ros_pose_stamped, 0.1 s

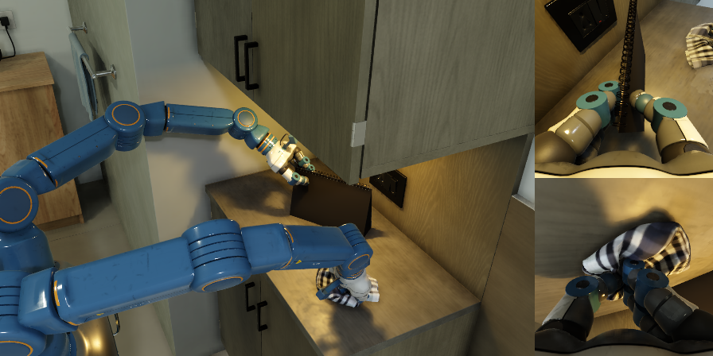R 695 -147 26, 32 34 -88, -17 94 30, 0, tips 0 -11 114, 17 3 117, -17 4 118. L 755 189 126, 58 -56 -59, -75 -66 -11, 8, tips 0 18 117, 15 -10 121, -15 -14 119. Camera 147 -874 862, 36 77 -52, 90 -43 -1
right_pose: {position: {x: 0.6954, y: -0.1466, z: 0.0264}, orientation: {x: -0.059, y: 0.969, z: 0.166, w: 0.175}}
right_gripper: {position: 0.0000}
right_thumb: {thumb_x: 0.0000, thumb_y: -0.0109, thumb_z: 0.1137}
right_index: {index_x: 0.0174, index_y: 0.0032, index_z: 0.1173}
right_middle: {middle_x: -0.0168, middle_y: 0.0045, middle_z: 0.1179}
left_pose: {position: {x: 0.7549, y: 0.1892, z: 0.1256}, orientation: {x: 0.801, y: -0.390, z: 0.432, w: 0.141}}
left_gripper: {position: 0.0076}
left_thumb: {thumb_x: 0.0000, thumb_y: 0.0178, thumb_z: 0.1165}
left_index: {index_x: 0.0153, index_y: -0.0104, index_z: 0.1206}
left_middle: {middle_x: -0.0148, middle_y: -0.0145, middle_z: 0.1195}

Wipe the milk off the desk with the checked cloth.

right_pose: {position: {x: 0.6959, y: -0.1495, z: 0.0199}, orientation: {x: -0.059, y: 0.969, z: 0.161, w: 0.175}}
right_thumb: {thumb_x: 0.0000, thumb_y: -0.0038, thumb_z: 0.1096}
right_index: {index_x: 0.0153, index_y: -0.0074, index_z: 0.1104}
right_middle: {middle_x: -0.0152, middle_y: -0.0036, middle_z: 0.1129}
left_pose: {position: {x: 0.7558, y: 0.1892, z: 0.1228}, orientation: {x: 0.801, y: -0.390, z: 0.432, w: 0.140}}
left_gripper: {position: 0.0000}
left_thumb: {thumb_x: 0.0000, thumb_y: 0.0128, thumb_z: 0.1151}
left_index: {index_x: 0.0152, index_y: -0.0090, index_z: 0.1189}
left_middle: {middle_x: -0.0149, middle_y: -0.0108, middle_z: 0.1180}
